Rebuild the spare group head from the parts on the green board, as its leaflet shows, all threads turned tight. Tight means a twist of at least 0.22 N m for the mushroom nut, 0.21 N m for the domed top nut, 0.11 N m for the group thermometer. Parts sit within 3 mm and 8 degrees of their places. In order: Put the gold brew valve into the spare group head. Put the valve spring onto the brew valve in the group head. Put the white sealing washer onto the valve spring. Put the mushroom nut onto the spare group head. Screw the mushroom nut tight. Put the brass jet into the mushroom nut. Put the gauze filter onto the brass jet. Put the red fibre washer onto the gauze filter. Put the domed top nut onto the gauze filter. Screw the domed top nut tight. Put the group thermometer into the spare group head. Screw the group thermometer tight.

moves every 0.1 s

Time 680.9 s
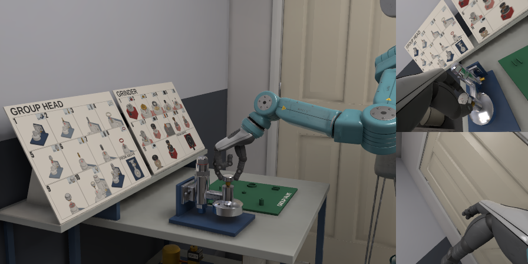C511 R700535737406501534531468589096t515488623i521606624m504606625e771564640 L523591545500600500599500484015t515474624i515432625m507456563e607549501

L500500500500549500500
L500500500500550500500
L500500500500550500500
L500500501500550500500
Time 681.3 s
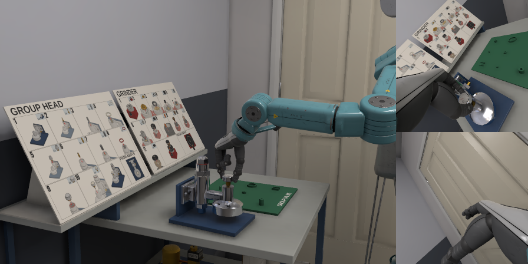C511 R700535737406501534531468589096t515488623i521606624m504606625e771564640 L523590545500600500564499423015t516474624i515432625m507456563e604543499

L499501501500549500500
L499500501501542500500
L500500501501534500500
L500500501500530500500t497490498i501507499m500499499
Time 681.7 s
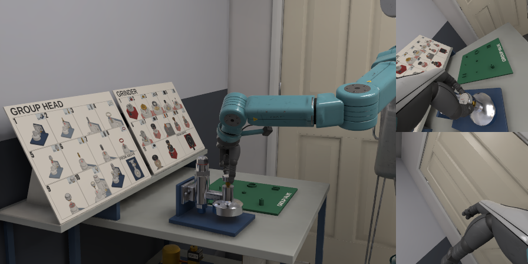C511 R700535737406501534531468589096t515488623i521606624m504606625e771564640 L523591545500600500513501401016t517475624i515434625m507456563e592537505

L500500501499529500500
L500500500499529500500
L500500501500528500500t498491498i501506498
L500500502500521500500t499497499i500503499
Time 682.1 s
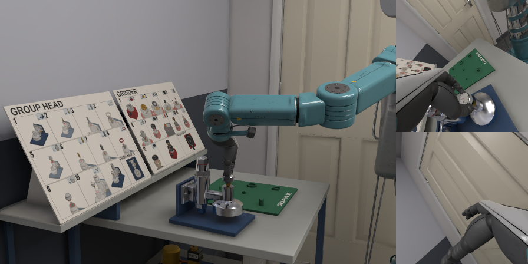C511 R700535737406501534531468589096t515488623i521606624m504606625e771564640 L523590545499600501473501404016t517475624i515433625m507455562e583537514

L500500502499511499500t500501500i500500499
L500500502499504499500t500501500i500499500
Lt500502500i500498500
Lt500502500i500497501
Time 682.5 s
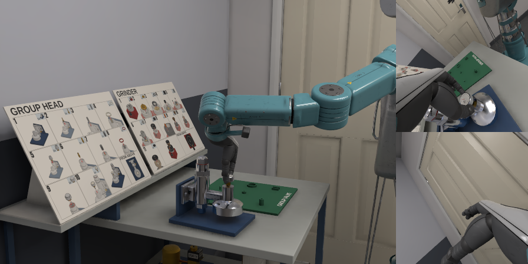C511 R700535737406501534531468589096t515488623i521606624m504606625e771564640 L523590545500600500468500405020t517478624i515432625m507455562e581538517

Lt500503500i500496501
Li500497500
L500500499500495500500
L500500497500489500500t499500500i500498500m500501505
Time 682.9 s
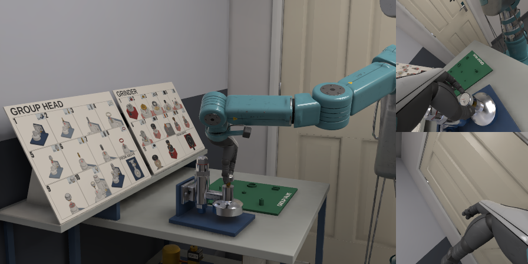C511 R700535738406501534531468589096t515488623i521606624m504606625e771564640 L523590545500600500472500404024t517481624i515428625m507455563e581538516

L501500497500482500500i500498500m500502507
L500500499500475500500m500501508e521496476
L500500501500471500500t499500500i500499500m500500506
L500500501500468500500m500500505e526503478
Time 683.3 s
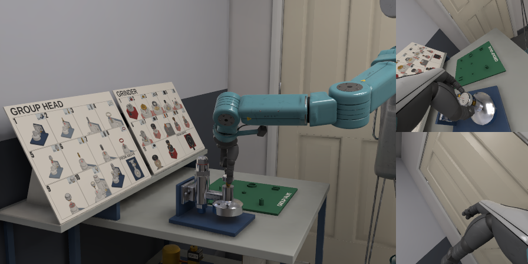C511 R700535737406501534531468589096t515488623i521606624m504606625e771565640 L523590545500600500509500400024t516480624i515426625m507456572e589536507

L501500500500466500500
L501501498500463500500
L500500498500459500500
L500500499500454500500
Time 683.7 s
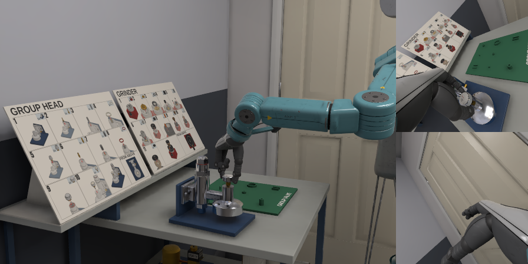C511 R700535737406501534531468589096t515488623i521606624m504606625e771564640 L523590544500600499561499421024t516480624i515426625m507457574e601541500

L500500500501452500500
L500500501501452500500
L500500500500451500500
L500500500500449500500
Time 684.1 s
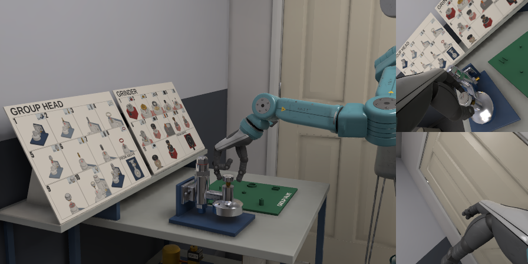C511 R700535737406501534531468589096t515488623i521606624m504606625e771565640 L523591545501600500598499479024t516480624i515426625m507457574e607544498

L499499500500447501500
L499500500500446501500
L499500500500447500500
L499500500500450500500e464491522
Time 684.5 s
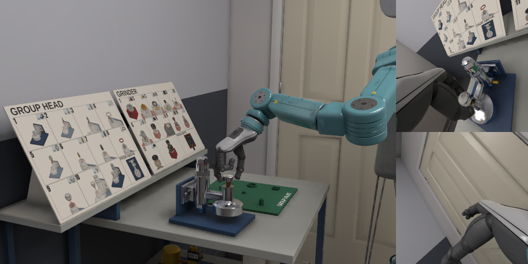C511 R700535737406501534531468589096t515488623i521606624m504606625e771565640 L523591545500600501585499553024t516480624i515426625m507457574e598545504

L499499499499453500500t500498500i500501500e466494525
L500499498499456500500t500495500i500504500
L500500500500459500500e478512530
L500500502500470500500t500496500i500504500e483504522
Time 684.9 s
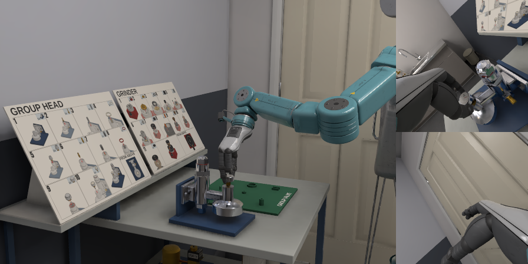C511 R700535738406501534531468589096t515488623i521606624m504606625e771564640 L523590545500600500538500592018t516476624i515429625m507457574e586546516

L500499500500482500500t500496500i500504500e489498512
L501500500500492500500i500504500
L500500500500499500500t499500500i500501500e498495499
L500501500500507500500t500496499i500504499m500500499e500490493
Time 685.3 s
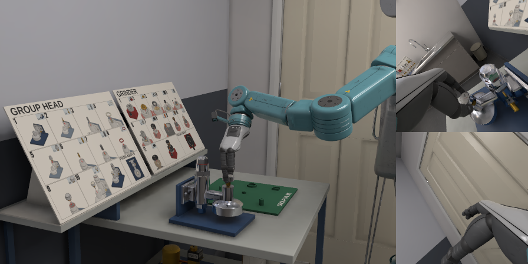C511 R700535738406501534531468589096t515488623i521606624m504606625e771564640 L523590545500600500529500596017t515475625i515431625m507457574e583545519

L500500500500514500500t500492498i501508498m500500497
L500500499500526500500t501490498i501509498
L499500498500536500500i501509498m500500497
L499499499500536500500t500490498i501509498m500500497e506437474
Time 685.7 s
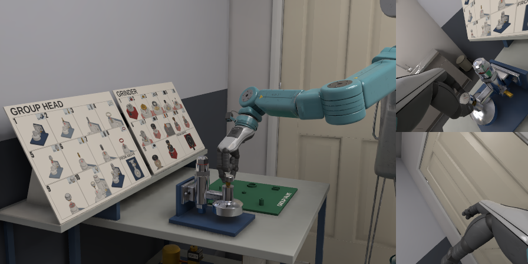C511 R700535738406501534531468589096t515488623i521606624m504606625e771564640 L523590544499600499564501576015t517475624i515433625m507457570e586535510

L499500502500531500500m500500497
L500500502500528500500m500500497e495418502
L500500502501527499500
L499500500501532499500m500500497
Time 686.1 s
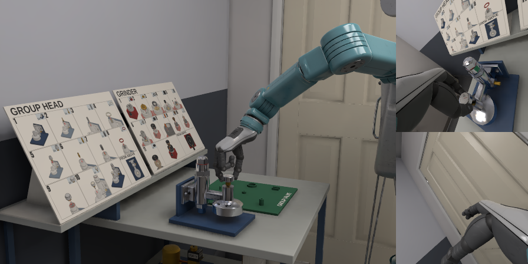C511 R700535738406501534531468589096t515488623i521606624m504606625e771564640 L523590545500600500590500544015t515474624i515432625m507457567e585505508

L499500500501544500500
L500500500500553500500m500500497
L500500500500555500500
L500500500501556500500
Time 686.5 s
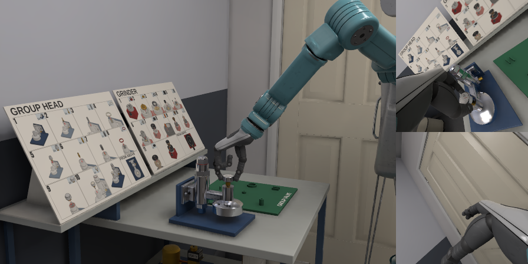C511 R700535737406501534531468589096t515488623i521606624m504606625e771564640 L523590545500600499596500471015t516474624i515432625m507456564e588490510

L499499501501556500500m500499499
L499499502500556500500e484504517
L499500502500557500500
L500500501500555500500
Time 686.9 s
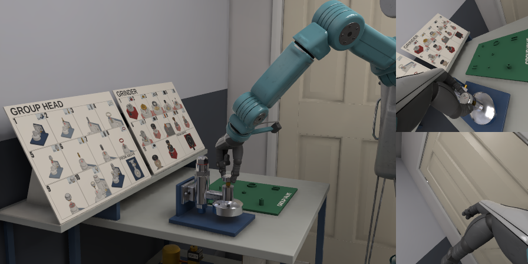C511 R700535737406501534531468589096t515488623i521606624m504606625e771565640 L523590545499600499543500410015t516474624i515433625m507456563e582491517

L500500501500551500500
L500500501500548499500
L500499500500543499500
L500500500501535499500t500493499i501506499
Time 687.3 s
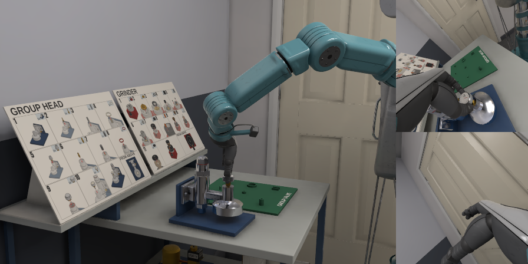C511 R700535738406501534531468589096t515488623i521606624m504606625e771565640 L523590545500600499478499402015t516474624i515432625m507456563e574504523

L500500500501521500500t500499500i500502500
L501500500500508500500t500501500i500499500
Lt500502500
Lt499502500i500498500
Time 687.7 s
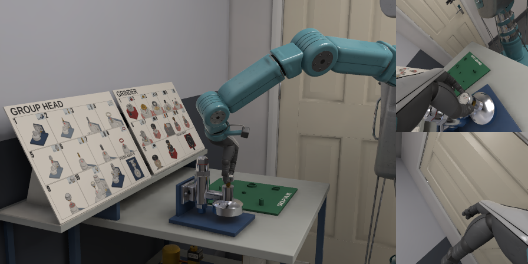C511 R700535737406501534531468589096t515488623i521606624m504606625e771565640 L523590545500600500466500406018t516476625i515431625m507456563e571507527

Lt500503500i500498500
Lt499505500i500495500m500501503
Li500496500m500500506
L500500501500497500500m500501507
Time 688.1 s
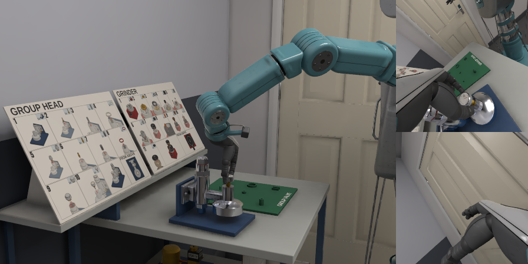C511 R700535737406501534531468589096t515488623i521606624m504606625e771565640 L523590545500600500466500406024t515480625i515426625m507456567e571507527

L499500501500492500500m500500506
L499500500500482500500m499500505
L500500499500470500500
L500500500501460500500m500500502e520478476
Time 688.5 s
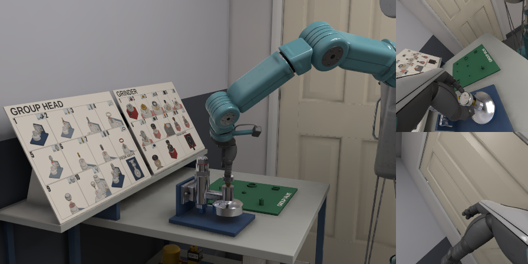C511 R700535737406501534531467589096t515488623i521606624m504606625e771565640 L523590545500600500499500400025t515481625i515425625m506456573e575503521

L500500502501455500500
L500499501500453500500m500500501
L500500499500450501500
L500500498500446501500
